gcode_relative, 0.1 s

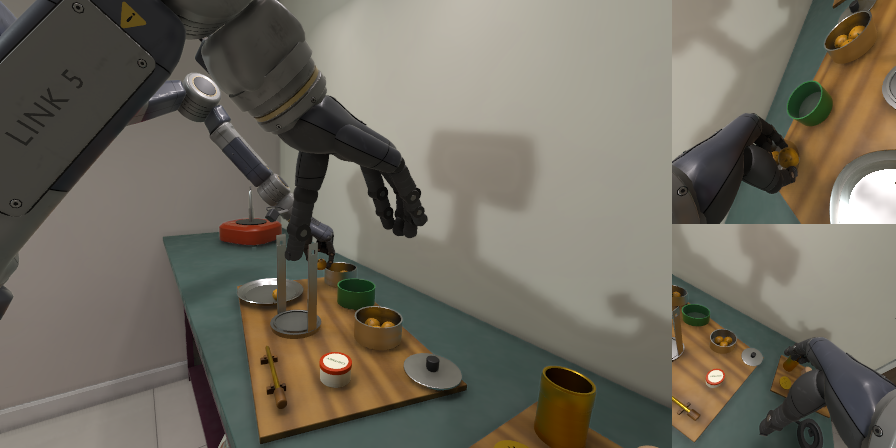R 517 -198 291, 11 21 -97, 95 26 16, 96, tips 15 -12 123, 21 106 124, 4 106 125, -13 107 122, -28 104 102. L 599 334 91, 14 13 -98, -91 42 -7, 15, tips 15 -26 124, 16 -68 125, 7 -45 63, -10 -42 56, -22 -41 51. Base. Camera 427 -509 360, 24 95 -18, 97 -24 2

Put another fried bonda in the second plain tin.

T2 G91 G1 X4.5 Y1.2 Z0.7 A-1.1 B0.8 C0.8 S0.0
